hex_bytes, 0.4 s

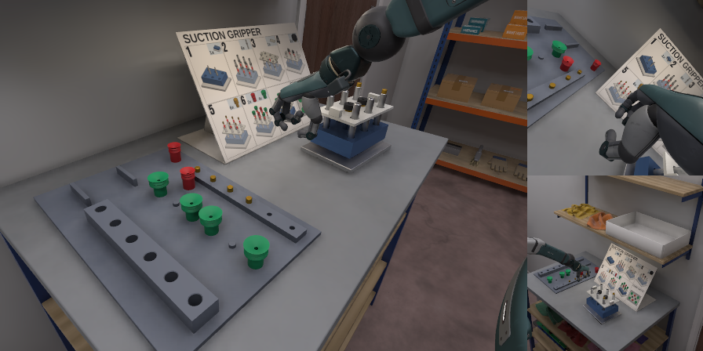R 71 260 563, -3 100 4, -77 -5 64, 15, tips 17 26 107, 17 68 107, 7 44 74. Base. Camera 365, 3 54 84, 100 -5 0

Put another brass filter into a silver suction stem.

C207BD94E80982B600D8E800800800800800800800800800800800800
